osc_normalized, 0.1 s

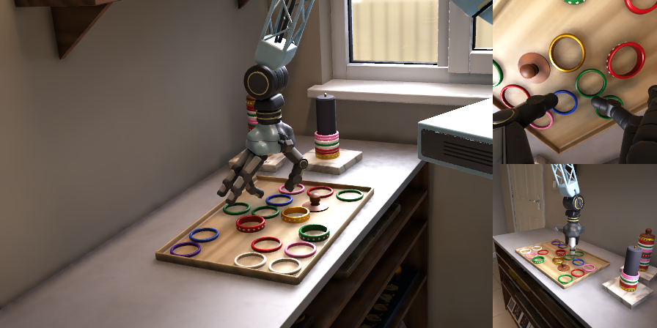R 546 319 57, 0 -1 -100, 25 97 -1, 57, tips 0 -41 165, 30 125 157, 0 39 167, -30 124 157. Camera -699 1263 671, 78 -54 -33, -59 -80 -8

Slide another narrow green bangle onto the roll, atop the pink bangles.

[-0.024, 0.067, -0.023, 0.000, 0.000, 0.000, 0.25, 0.000, 0.000, 0.000, 0.000, 0.000, 0.000, 0.000, 0.000, 0.000, 0.000, 0.000, 0.000]
